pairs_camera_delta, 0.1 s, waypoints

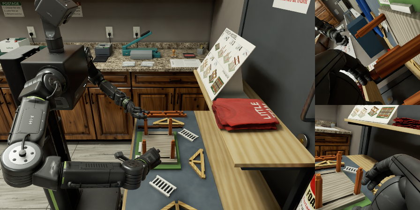R -39 208 851, -14 34 93, 76 -56 33, 34, tips 13 16 105, 20 62 105, 5 63 105, -8 34 56, -18 33 50. L -66 54 1208, 98 20 -4, 13 -49 86, 34, tips 12 -16 105, 18 -62 105, 5 -63 105, -8 -34 55, -18 -33 50. Base. Camera 812, 0 -87 -50

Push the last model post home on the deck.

R: position x=+0 y=+0 z=+0 rotation rx=+0.0 ry=+0.0 rz=+0.7 grip=-1 thumb thumb_x=+0 thumb_y=-1 thumb_z=+0 index index_x=-1 index_y=+0 index_z=+0 middle middle_x=+0 middle_y=+1 middle_z=+0 ring ring_x=+0 ring_y=+0 ring_z=+0 little little_x=+0 little_y=+0 little_z=+0 | L: position x=+0 y=+4 z=+3 rotation rx=+0.9 ry=-0.4 rz=+0.6 grip=+1 thumb thumb_x=+0 thumb_y=+0 thumb_z=+0 index index_x=+3 index_y=+0 index_z=+0 middle middle_x=+0 middle_y=+0 middle_z=+0 ring ring_x=+0 ring_y=+0 ring_z=+0 little little_x=+0 little_y=+0 little_z=+0 | base forward=+0 left=+0 turn_left=+0.0
